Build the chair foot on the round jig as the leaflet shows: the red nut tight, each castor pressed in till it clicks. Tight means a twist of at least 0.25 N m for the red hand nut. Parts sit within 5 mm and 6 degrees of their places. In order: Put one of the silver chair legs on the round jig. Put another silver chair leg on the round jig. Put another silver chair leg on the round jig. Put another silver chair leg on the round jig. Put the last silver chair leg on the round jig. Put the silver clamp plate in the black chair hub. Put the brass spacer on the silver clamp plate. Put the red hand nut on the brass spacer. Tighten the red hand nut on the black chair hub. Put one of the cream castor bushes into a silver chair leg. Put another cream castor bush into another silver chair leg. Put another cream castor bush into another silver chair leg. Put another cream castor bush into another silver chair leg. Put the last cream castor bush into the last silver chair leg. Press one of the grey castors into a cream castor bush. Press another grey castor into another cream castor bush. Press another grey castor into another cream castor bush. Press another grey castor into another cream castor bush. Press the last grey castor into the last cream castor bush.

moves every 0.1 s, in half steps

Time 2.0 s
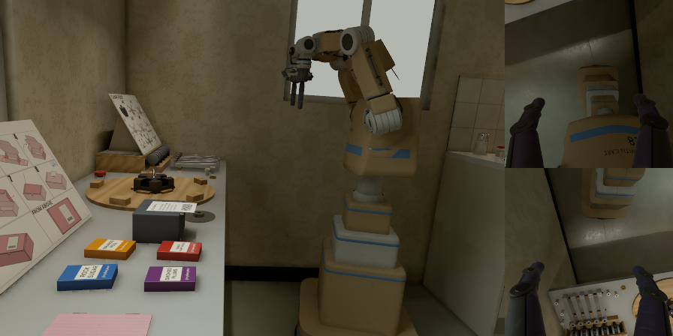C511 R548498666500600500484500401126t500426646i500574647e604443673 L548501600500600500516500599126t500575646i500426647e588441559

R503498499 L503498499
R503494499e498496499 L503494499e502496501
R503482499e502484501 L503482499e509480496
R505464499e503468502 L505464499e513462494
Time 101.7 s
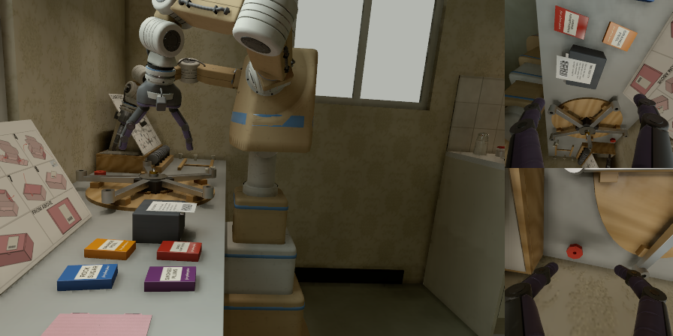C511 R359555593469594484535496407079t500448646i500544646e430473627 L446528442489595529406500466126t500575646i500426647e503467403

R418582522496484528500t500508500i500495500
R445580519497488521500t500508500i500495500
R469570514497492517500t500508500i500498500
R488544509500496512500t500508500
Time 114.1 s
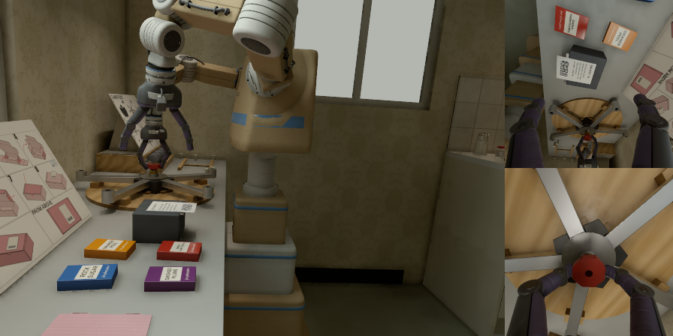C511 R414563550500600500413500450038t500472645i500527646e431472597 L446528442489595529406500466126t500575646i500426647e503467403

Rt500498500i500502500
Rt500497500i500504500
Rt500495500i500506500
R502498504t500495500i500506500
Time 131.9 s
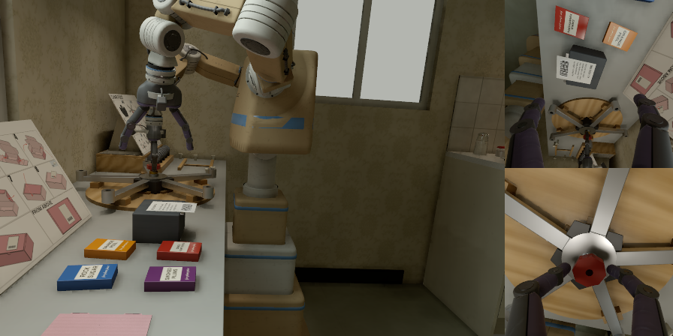C511 R414563550500600500458500591053t500465646i500534647e434463593 L446528442489595529406500466126t500575646i500426647e503467404

R502498504500382500500e501502494
R502498501500384500500
R502498501500390500500t500506500i500495500
R502498504500432500500t500510500
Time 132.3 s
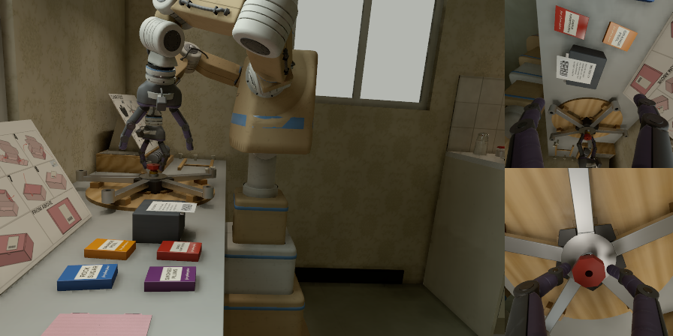C511 R414563550500600501405500530051t500466646i500533647e435461592 L446528442489595529406500466126t500575646i500426647e503467404

R502496504498474499500t500505500i500494500
Rt500502500i500494500
Rt500502499i500498499
Rt500516495i500480493
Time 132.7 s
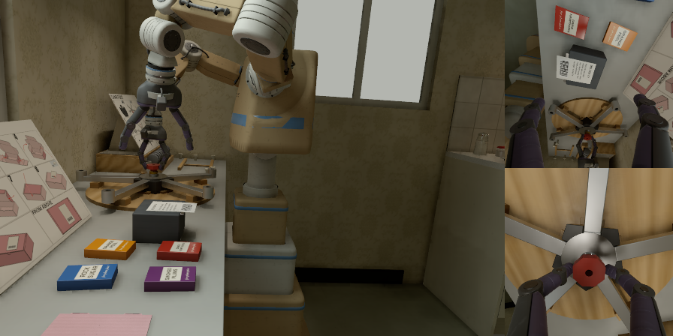C511 R414563550501600500402501519040t500472646i500528646e435461592 L446528442489595529406500466126t500575646i500426647e503467404

Rt500529489i500463484
Rt500536483i500452474
hold
R501496503t500534484i500454475
Rt500533485i500455477
Rt500532486
Ri500456478
R501496503499508502500t500531486
R501496503499548502500i500457479
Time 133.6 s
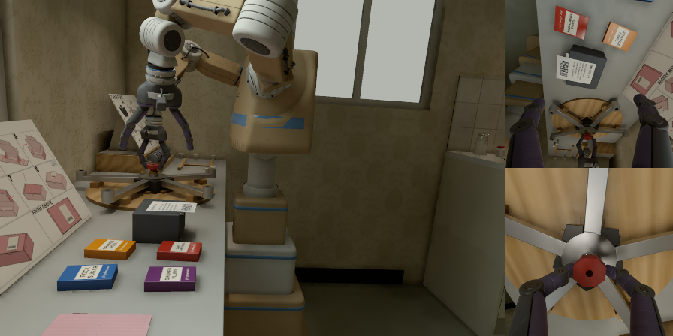C511 R414563550500600500402500521037t500474646i500528646e435461592 L446528442489595529406500466126t500575646i500426647e503467404

R501496503500590500500t500531487
R501496503500612500500
R501496503500618500500
R501496503500616500500
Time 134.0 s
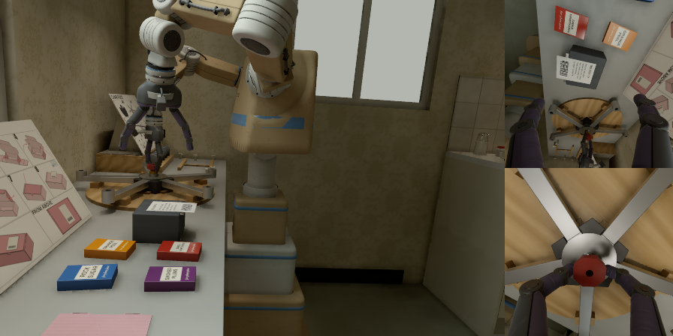C511 R414563550500600500442501581038t500474646i500528646e433465595 L446528442489595529406500466126t500575646i500426647e503467404

R501496503500616500500
R502496504500618500500
R502496504500616500500
R502496504501614498500
